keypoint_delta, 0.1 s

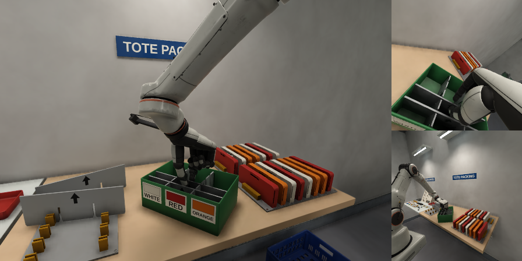R -16 298 563, 2 100 3, 57 -4 82, 5, tips 21 46 177, 22 84 179, 9 62 102, -14 57 91, -31 57 81. Base. Camera 395, 0 24 97, 100 -2 0

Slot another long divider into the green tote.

R499469500502500504497500497t500502500i500500500m500500502r500500503l501500501
